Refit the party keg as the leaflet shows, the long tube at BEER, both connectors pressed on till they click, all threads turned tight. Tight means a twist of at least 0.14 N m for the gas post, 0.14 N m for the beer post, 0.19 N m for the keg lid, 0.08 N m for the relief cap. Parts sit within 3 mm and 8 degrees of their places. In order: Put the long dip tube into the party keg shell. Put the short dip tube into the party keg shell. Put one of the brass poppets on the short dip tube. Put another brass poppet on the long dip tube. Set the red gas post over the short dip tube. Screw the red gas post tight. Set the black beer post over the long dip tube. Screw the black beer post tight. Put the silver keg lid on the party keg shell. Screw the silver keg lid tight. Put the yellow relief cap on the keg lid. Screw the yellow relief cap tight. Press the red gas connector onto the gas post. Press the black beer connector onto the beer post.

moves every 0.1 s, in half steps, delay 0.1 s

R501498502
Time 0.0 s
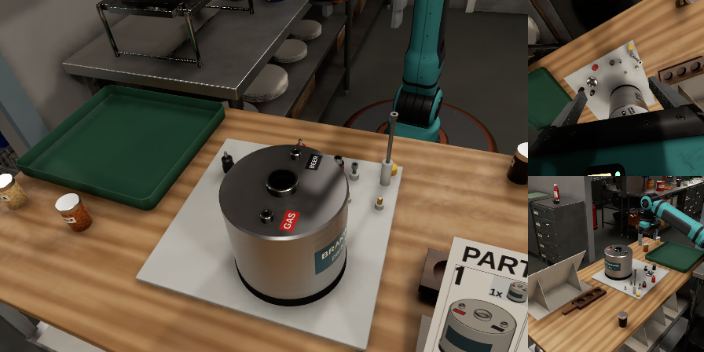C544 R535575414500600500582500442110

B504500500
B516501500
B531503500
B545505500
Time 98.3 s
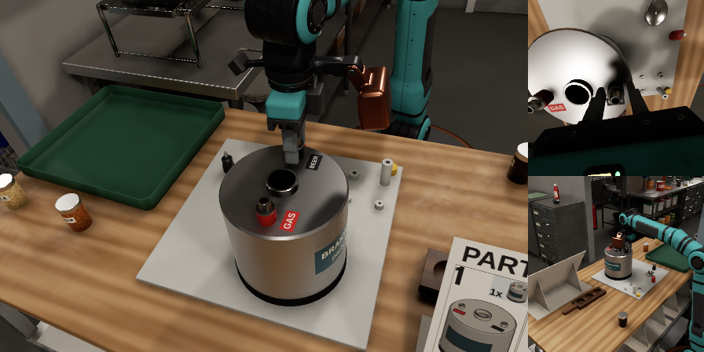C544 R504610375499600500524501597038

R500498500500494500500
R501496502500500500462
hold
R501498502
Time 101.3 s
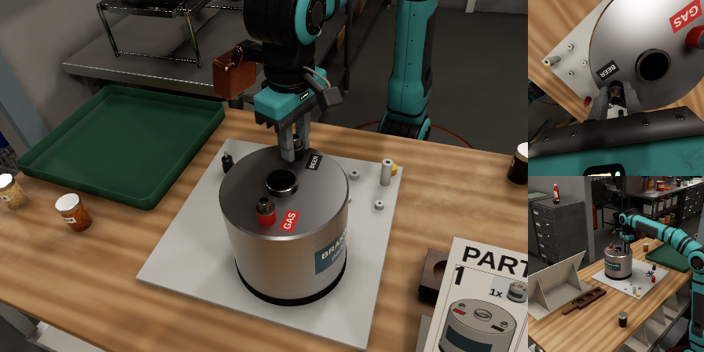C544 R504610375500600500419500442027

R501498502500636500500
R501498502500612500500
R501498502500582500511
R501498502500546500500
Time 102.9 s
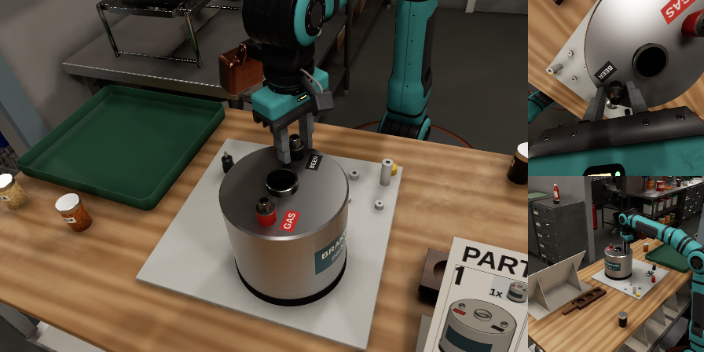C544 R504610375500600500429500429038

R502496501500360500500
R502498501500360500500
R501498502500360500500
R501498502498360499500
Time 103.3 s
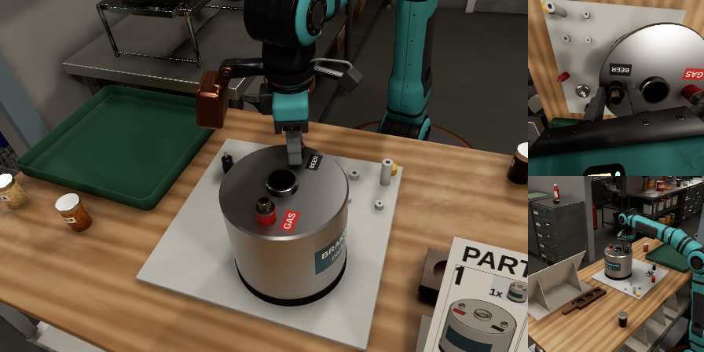C544 R504610375500600500502500400038

R501496502498360499500
R499498502498360499500
R499498502500360500500
R501498502500360500500
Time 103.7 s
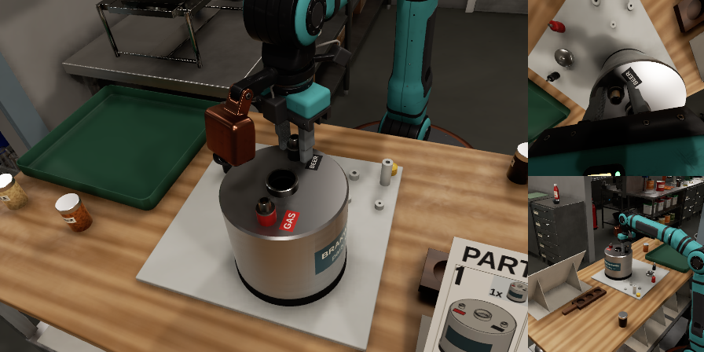C544 R504610375500600500573500432038

R501498502500360500500
R501498502500360500500
R501498502500360500500
R502498501500360500500
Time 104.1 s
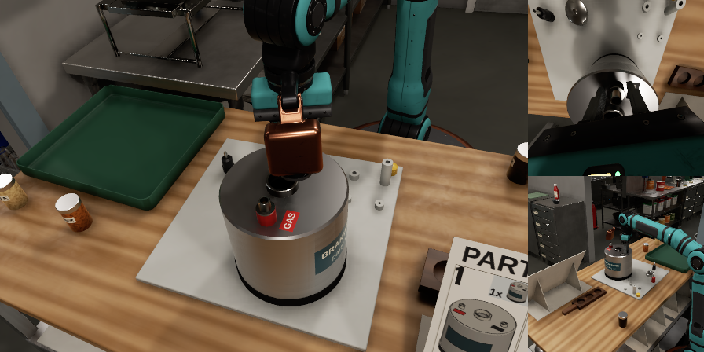C544 R504610375500600500600500506038

R502498501500360500500
R500498500500360500500
R499496502500364500500
R501496502500388500500
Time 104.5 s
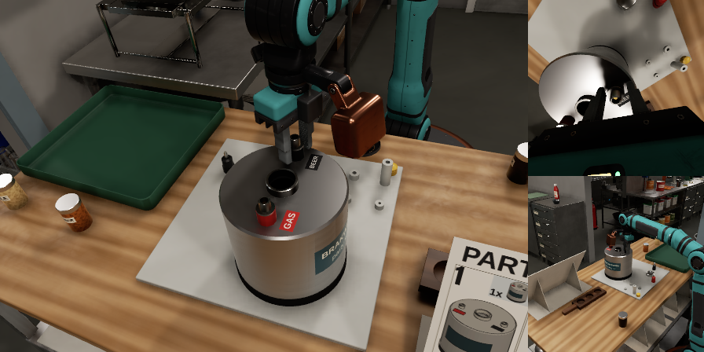C544 R504610375499600500565501576038

R501496502500418500500
R501498502501454498500
hold
hold
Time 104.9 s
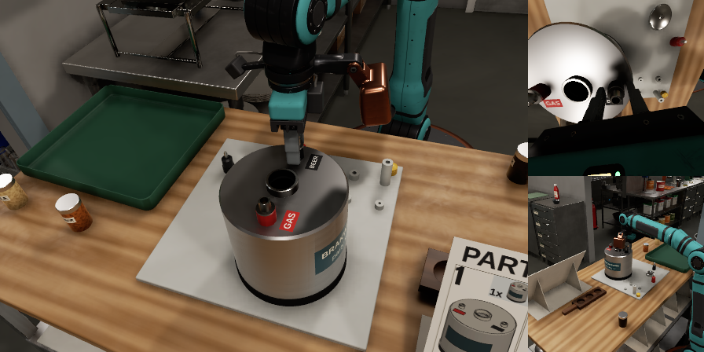C544 R504610375500600499515501599038

R501498502500500500462
hold
hold
hold
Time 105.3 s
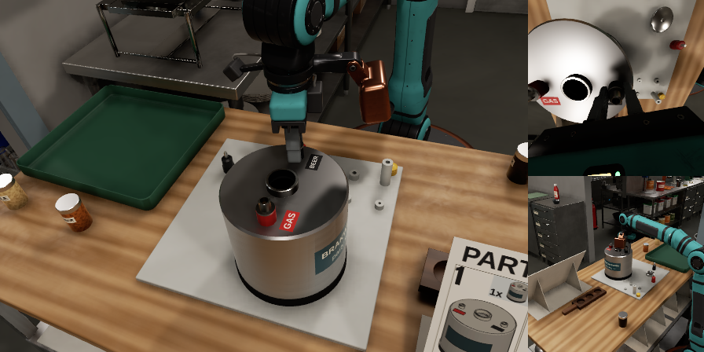C544 R504610375500600500514500599027

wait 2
R501498502500530500500
R501498502500560500500
R502498501500598500500
R502498501500620500500
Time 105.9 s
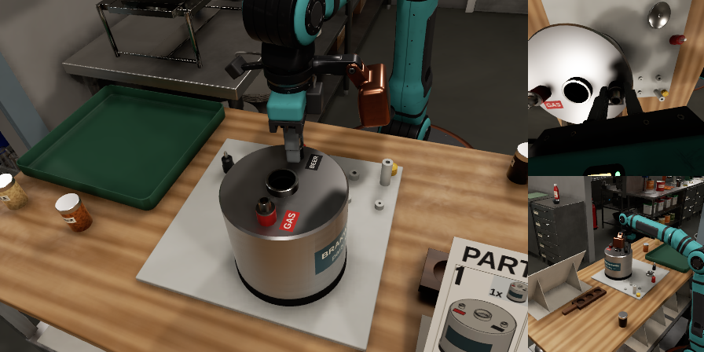C544 R504610375500600500527500596027

R502498501500632500500
R502498501500638500500
R501498502500640500500
R501498502500640500500
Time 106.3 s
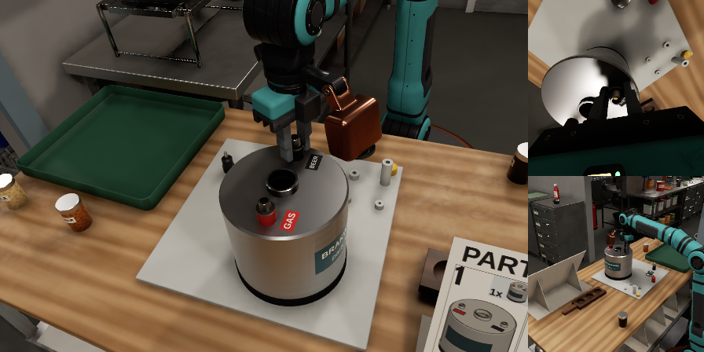C544 R504610375500600500583500555027

R502498501500640500500
R502498501500640500500
R502498501500640500500
R502498501500640500500
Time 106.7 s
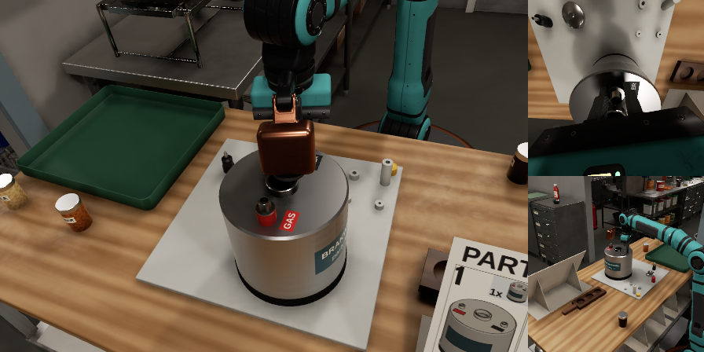C544 R504610375500600500598500478027

R502498501500640500500
R500498500500640500500
R499498502500640500500
R499498502500640500500
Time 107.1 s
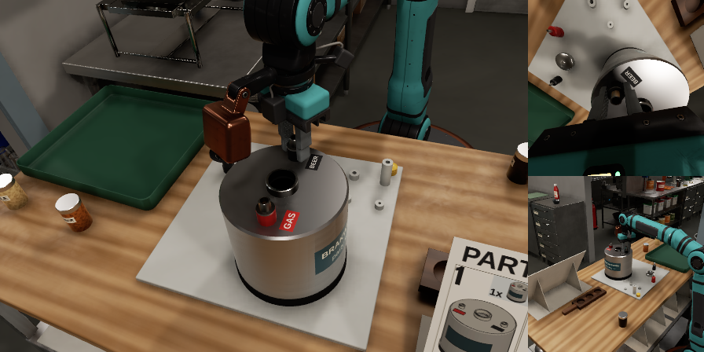C544 R504610375500600500552500415027

R499498502500640500500
R501498502500640500500
R501498502498640499500
R501498502498640499500
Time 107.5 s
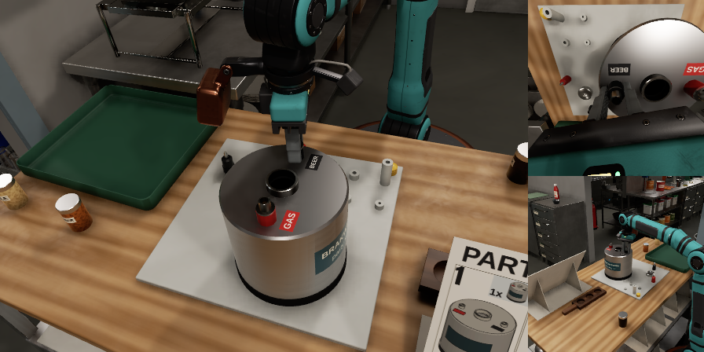C544 R504610375500600500475500403027

R501498502500640500500
R499498502500640500500
R501498502500640500500
R501498502500636500500
